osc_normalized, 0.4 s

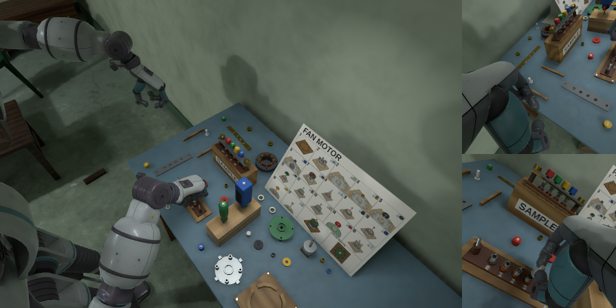R 454 -29 59, 7 1 -100, 100 6 7, 0, tips 24 44 133, 28 69 136, 9 54 87. L 488 368 185, -29 -10 -95, -84 50 21, 8, tips 24 -38 133, 26 -78 135, 9 -54 93. Base. Camera 286 -554 999, 32 53 -79, 84 -55 -2

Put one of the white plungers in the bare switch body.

[0.004, -0.003, -0.050, 0.000, 0.000, 0.000, 0.99, 0.000, 0.000, 0.000, 0.000, 0.000, 0.000, 0.000, 0.000, 0.000, 0.000, 0.000, 0.000, 0.000, 0.000, 0.000, 0.87, 0.000, 0.000, 0.000, 0.000, 0.000, 0.000, 0.000, 0.000, 0.000, 0.000, 0.000, 0.000]
